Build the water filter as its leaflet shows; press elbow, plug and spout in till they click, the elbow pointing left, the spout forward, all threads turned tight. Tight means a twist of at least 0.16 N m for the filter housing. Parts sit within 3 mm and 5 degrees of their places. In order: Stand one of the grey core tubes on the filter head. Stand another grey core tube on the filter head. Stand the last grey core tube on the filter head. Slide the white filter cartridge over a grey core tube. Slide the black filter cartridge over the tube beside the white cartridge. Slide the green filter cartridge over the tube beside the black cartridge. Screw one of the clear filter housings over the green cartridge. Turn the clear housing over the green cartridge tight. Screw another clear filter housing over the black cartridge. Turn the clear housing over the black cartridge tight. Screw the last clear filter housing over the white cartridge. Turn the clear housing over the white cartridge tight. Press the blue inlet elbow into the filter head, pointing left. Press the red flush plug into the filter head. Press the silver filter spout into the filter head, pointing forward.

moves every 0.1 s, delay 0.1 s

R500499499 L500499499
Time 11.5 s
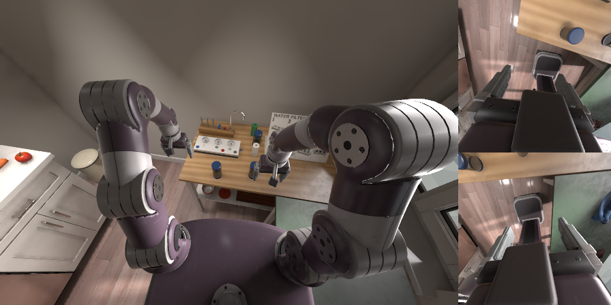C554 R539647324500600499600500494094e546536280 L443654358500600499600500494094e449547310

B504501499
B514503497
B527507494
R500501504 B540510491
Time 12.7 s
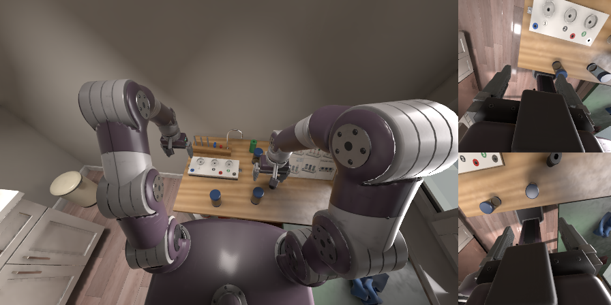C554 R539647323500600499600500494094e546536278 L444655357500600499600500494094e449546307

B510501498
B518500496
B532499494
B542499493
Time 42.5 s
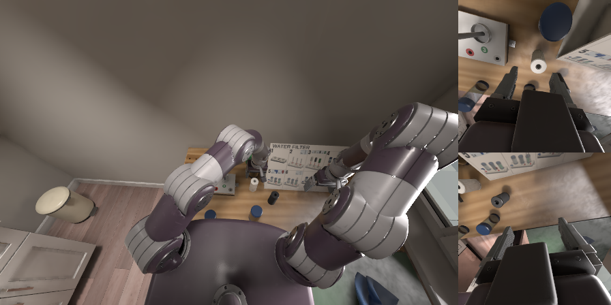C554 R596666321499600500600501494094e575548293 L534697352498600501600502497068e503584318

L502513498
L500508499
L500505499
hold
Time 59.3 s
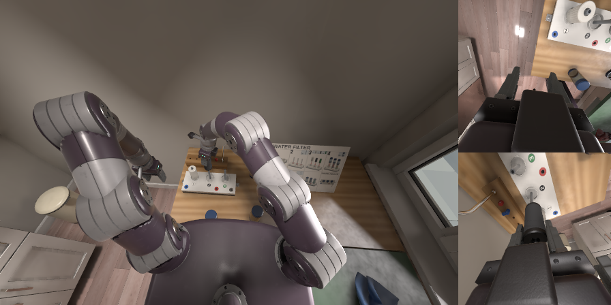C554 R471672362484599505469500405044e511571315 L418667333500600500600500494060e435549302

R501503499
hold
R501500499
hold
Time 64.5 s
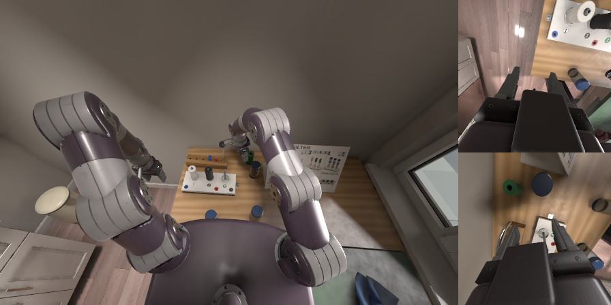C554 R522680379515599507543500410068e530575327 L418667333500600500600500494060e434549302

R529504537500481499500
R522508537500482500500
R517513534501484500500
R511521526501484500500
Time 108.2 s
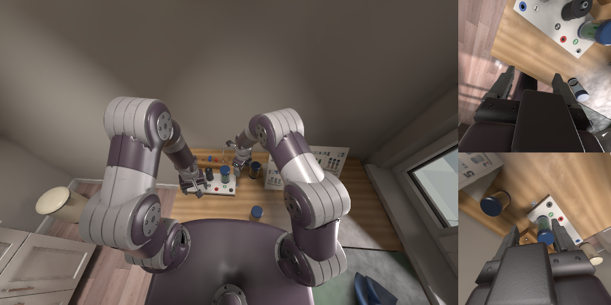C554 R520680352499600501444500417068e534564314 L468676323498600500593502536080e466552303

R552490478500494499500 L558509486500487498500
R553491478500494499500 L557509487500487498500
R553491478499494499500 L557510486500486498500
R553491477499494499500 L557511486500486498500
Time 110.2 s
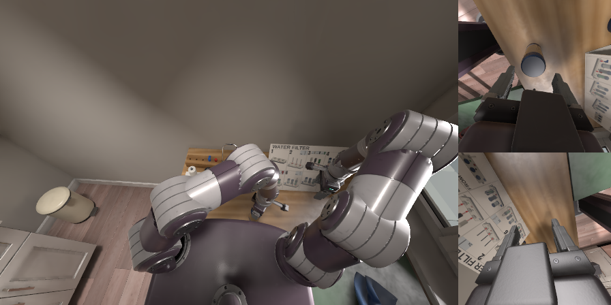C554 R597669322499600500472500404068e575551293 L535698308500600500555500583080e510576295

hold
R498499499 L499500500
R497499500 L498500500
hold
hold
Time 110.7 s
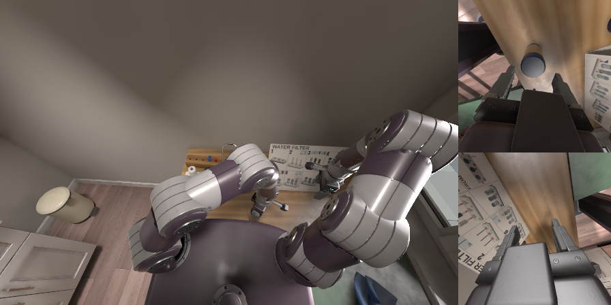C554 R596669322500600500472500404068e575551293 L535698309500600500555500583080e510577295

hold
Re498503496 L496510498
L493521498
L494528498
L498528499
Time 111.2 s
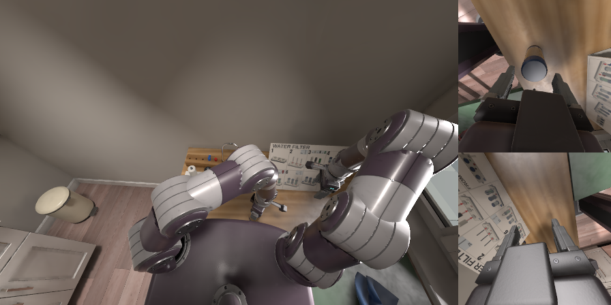C554 R596667322500600500472500404068e574550292 L533701308500600500555500583080e511579296

L499524499
L499517500
L499509500
hold
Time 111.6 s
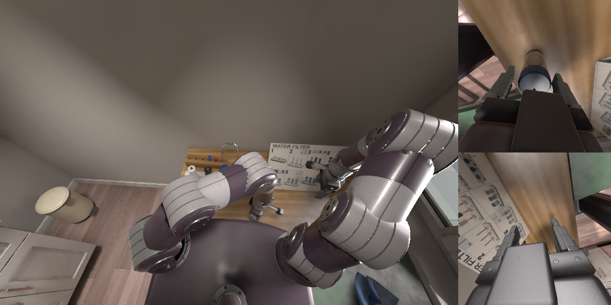C554 R596667322500600500472500404068e574550292 L533712308499600500556500583080e514588298

L499499499
L499499499500500500460
L499499499500500500460
L499499499500500500460
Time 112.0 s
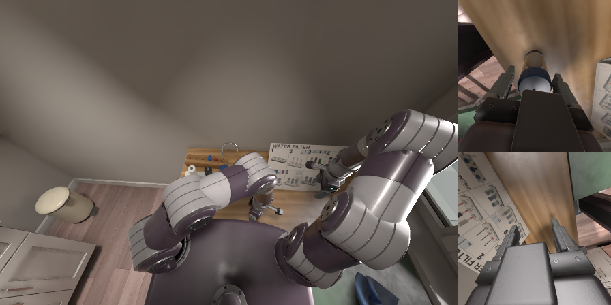C554 R596667322500600500472500404068e574550292 L533712308500600500555500583075e514588298

L499500499500500500490
L499500499500500500490
L499500499500500500490
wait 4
L496486502
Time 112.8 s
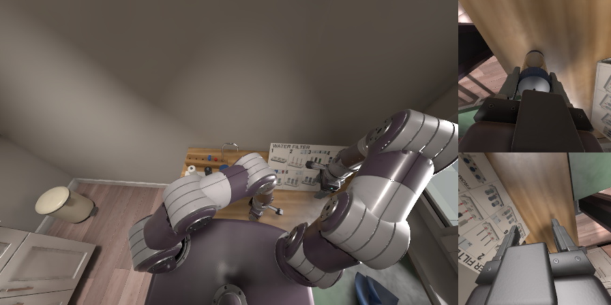C554 R596667322500600500472500404068e574550292 L533712308500600500555500583058e514588298

L491472505
L481465512
L471466518500500500500
L464467522
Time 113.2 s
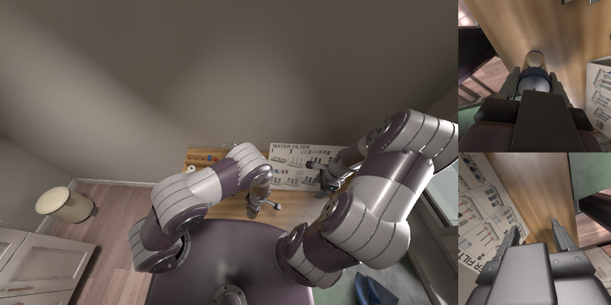C554 R596667322499600500472500404068e574550292 L528702312500600500556500583058e509580299

L460468522
L457470521
L455472520
L454473520501500501500
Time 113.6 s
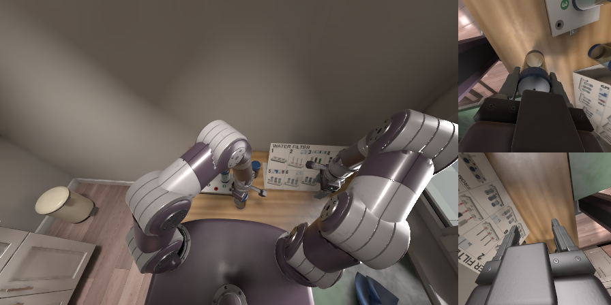C554 R596667322499600500472500404068e574550292 L511689321501600500556500583058e495567303

L453474520
L453475521
L453476522
L454476526
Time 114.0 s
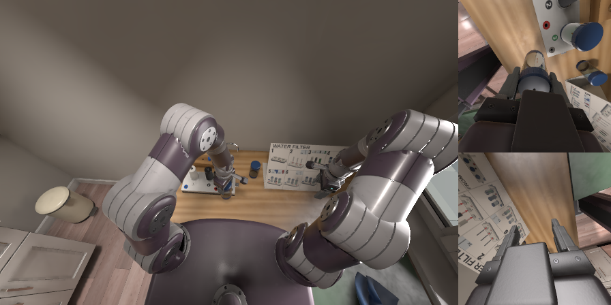C554 R597667322499600500472500404068e575550292 L493678330501600500556499583058e480558306

L457477530
L463479536
L470482542
L477486544
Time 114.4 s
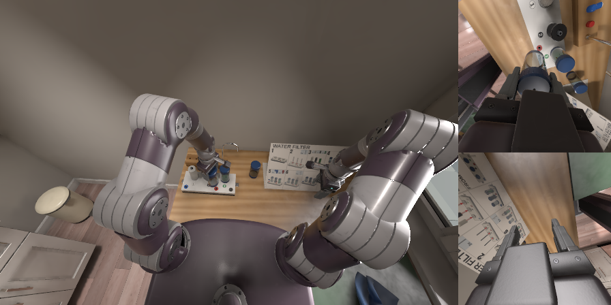C554 R597667322500600500472500404068e575550292 L477670344501600500556500583058e467553308

L483490543
L489497536
L493503527
L496506516
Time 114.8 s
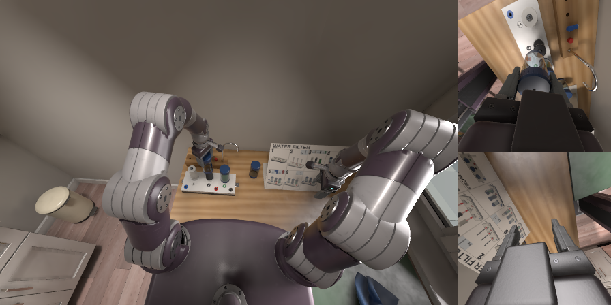C554 R597667322500600500472500404068e575550292 L471667360501600499556500583058e463556314

L498506507
L499505503
L499503500
hold
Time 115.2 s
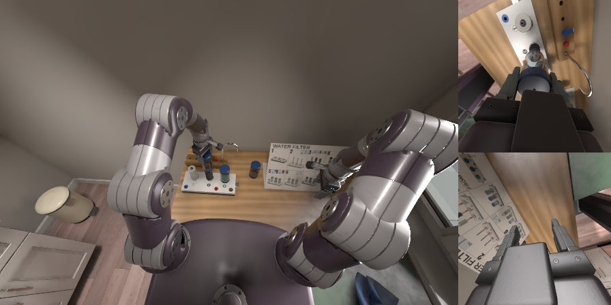C554 R597667322500600500472500404068e575550292 L470670364500600500556500583058e463559318

L500500499
hold
hold
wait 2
L498507499
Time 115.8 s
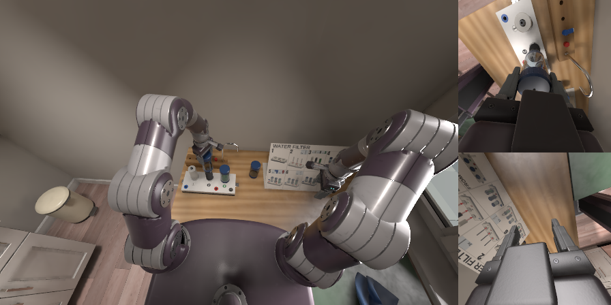C554 R597667322500600500472500404068e575550292 L470671364500600500556500583058e463560319

L498516499500500501500
L498526500
L499532499
L499535499
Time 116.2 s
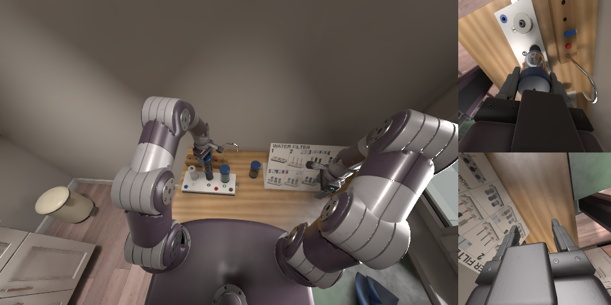C554 R597667322500600500472500404068e575550292 L470679364499600500556501583058e464567324

L500536499
L499534499
L499529499
L499520499
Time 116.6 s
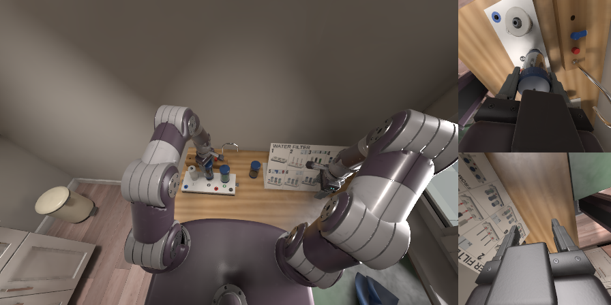C554 R597667321500600500472500404068e575550292 L470693364499600500556501583058e464575328

L500512499
L500508499
L499507499
L499504499
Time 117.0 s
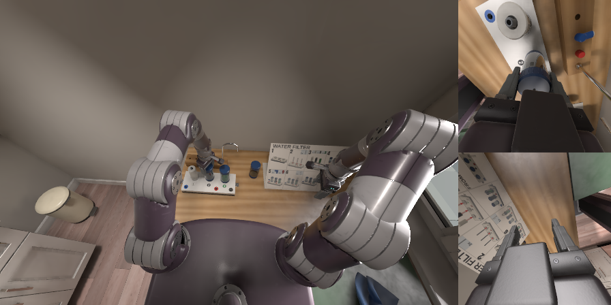C554 R597667321500600500472500404068e575550292 L470700364499600500556500583058e465580330

hold
hold
L499500499500505500500
L499499499500513500500
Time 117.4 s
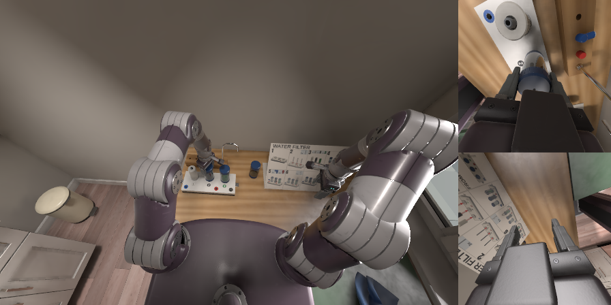C554 R597667322500600500472500404068e575550292 L470700364500600500558500582058e465581331

L499499499500528500500
L499499499500543500500
L499499499500551500500
L499499499500552500500
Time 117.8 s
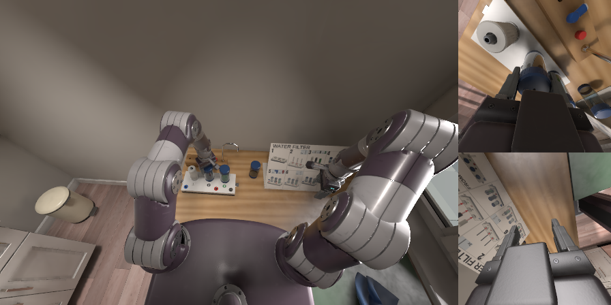C554 R597667321500600500472500404068e575550292 L470700364500600500588500547058e464581331

L499499499500552501500
L499499499500552501500
L498499499500553501500
L498499499500553501500
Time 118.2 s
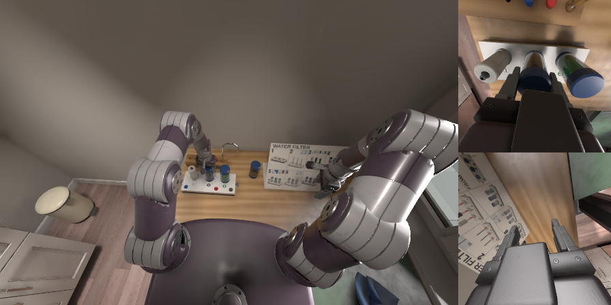C554 R597667321500600500472500404068e575550292 L470700364501600500596499472058e464581331

L498499499501553501500
L498499499501552501500
L498499499501552501500
L498499500501553501500
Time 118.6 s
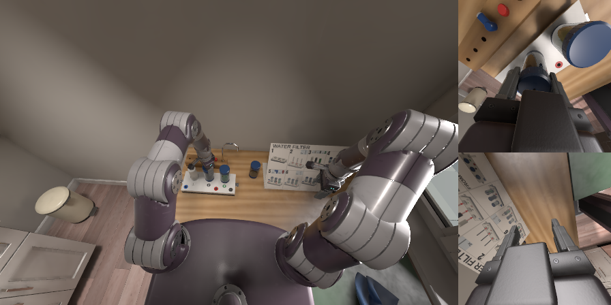C554 R596667321500600500472500404068e574550292 L470701364501600499541499409058e464581331

L497499500501553501500
L497499500501552501500
L497499500502552501500
L497499500502552501500
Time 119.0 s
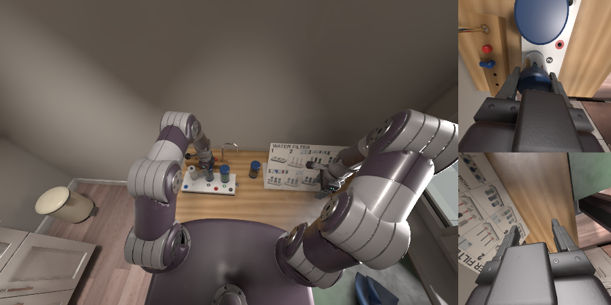C554 R596667322499600500472500404068e574550292 L470701364501600499465499406058e464582331

L498499501502553501500
L498499501502553501500
L498499501502552501500
L498499501501545500510
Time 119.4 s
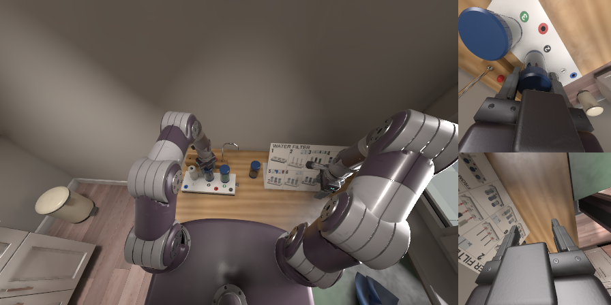C554 R597667322500600500472500404068e574550292 L470701364500600499409500457058e464582331

L498499501501509500500
L498499499501469500500
L499499499501449500500
L500499499501445500500
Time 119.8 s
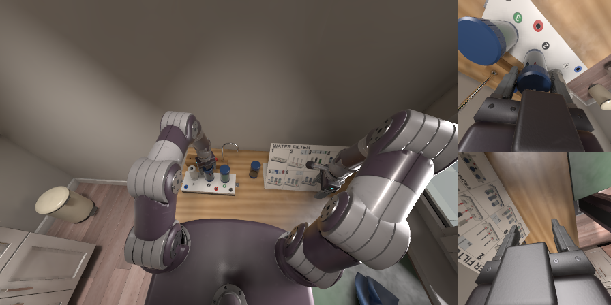C554 R597667321500600500472500404068e575550292 L470701364500600500416500445068e464582331

L500499499500446500500
L500499499500446499500
L499499500500445499500
L499499499500445500500
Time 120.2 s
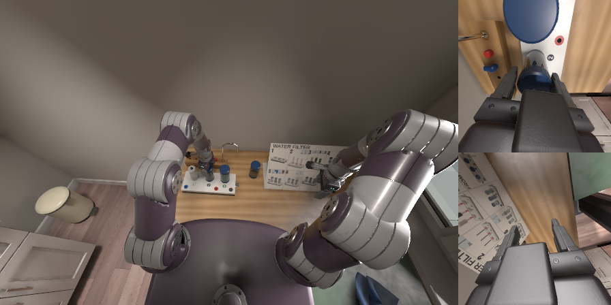C554 R597667322500600500472500404068e575550292 L470701364500600500491500400068e464581331

L499499499500445500500
L500499499500446499500
L500499499500446499500
L499499499500446500500
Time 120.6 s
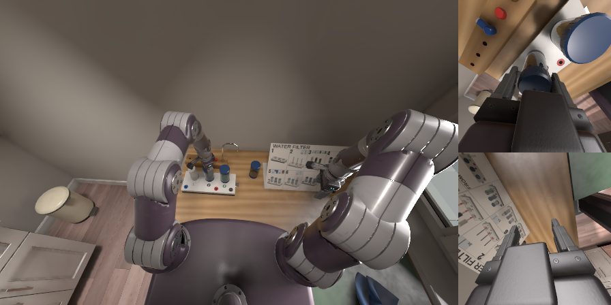C554 R597667322500600500472500404068e575550292 L470701364500600500566500425068e464581331

L499499499500446500500
L499499499500446499500
L500499499501446499500
L500500499501445499500
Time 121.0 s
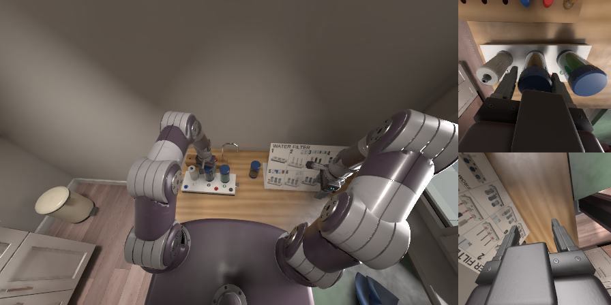C554 R597667322500600500472500404068e575550292 L470700364500600500599500485068e464581331

L499500499500445499500
L499499499500446499500
L499499499500446499500
L500499499500445499500
